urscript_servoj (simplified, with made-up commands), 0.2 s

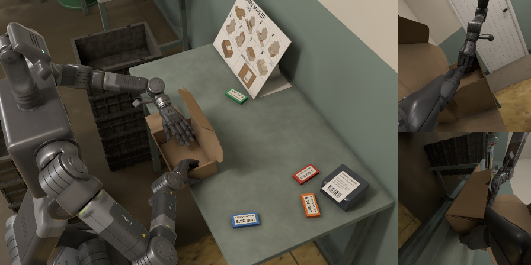R joints 36 45 -79 110 2 -34 -8, 427 -94 27, 72 -11 -69, 10 99 -5, 24, tips 13 40 124, 21 80 126, 5 77 124, -12 74 121, -27 89 109. L joints 30 37 -48 76 112 -58 -80, 424 114 20, -4 -43 -90, -16 89 -42, 28, tips 55 -104 74, 27 -144 96, 4 -149 107, -17 -144 98, -40 -123 85. Torso joints 373. Base. Camera 72 -1005 1415, 25 60 -76, 91 -41 -3
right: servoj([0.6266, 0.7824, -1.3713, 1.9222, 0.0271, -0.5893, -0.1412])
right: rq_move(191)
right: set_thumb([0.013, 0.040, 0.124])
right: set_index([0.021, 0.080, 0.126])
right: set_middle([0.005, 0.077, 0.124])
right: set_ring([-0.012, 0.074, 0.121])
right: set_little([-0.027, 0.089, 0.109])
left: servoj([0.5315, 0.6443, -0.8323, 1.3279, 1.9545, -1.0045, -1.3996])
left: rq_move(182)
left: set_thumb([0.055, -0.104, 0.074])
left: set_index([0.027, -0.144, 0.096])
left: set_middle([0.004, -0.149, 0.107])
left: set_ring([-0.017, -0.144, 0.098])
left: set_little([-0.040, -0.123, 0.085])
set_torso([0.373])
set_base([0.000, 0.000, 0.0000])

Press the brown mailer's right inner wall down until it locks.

right: servoj([0.6211, 0.7825, -1.3695, 1.9190, 0.0198, -0.5874, -0.1391])
right: rq_move(230)
right: set_thumb([0.016, 0.049, 0.121])
right: set_index([0.020, 0.077, 0.125])
right: set_middle([0.005, 0.073, 0.123])
right: set_little([-0.028, 0.090, 0.109])
left: servoj([0.5316, 0.6457, -0.8321, 1.3305, 1.9534, -1.0033, -1.3981])
left: rq_move(180)
left: set_middle([0.004, -0.153, 0.102])
left: set_ring([-0.017, -0.145, 0.098])
set_base([0.000, 0.000, 0.0003])
